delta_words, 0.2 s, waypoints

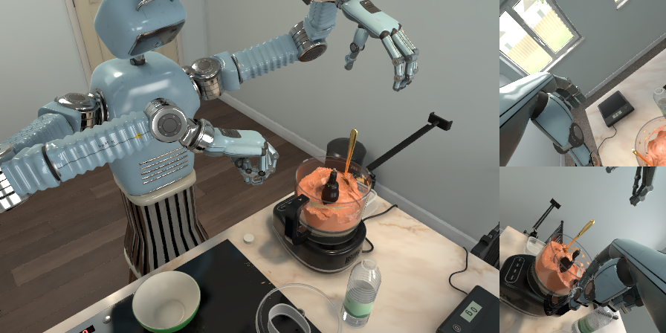R 15 502 643, 10 99 -5, 94 -8 33, 0, tips 18 71 128, 17 107 127, 6 64 81, -9 64 58, -22 62 51. L 270 325 779, 0 100 0, -63 0 78, 108, tips 16 -23 126, 25 -155 127, 6 -155 127, -11 -156 122, -28 -156 103. Camera 1712, 0 60 80, 100 0 0

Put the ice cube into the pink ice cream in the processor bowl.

R right 81 up 4 away 57 ccw 1 open 1t498506498i500492498m501500496r500500500l501500500 L right 0 tipaway 0
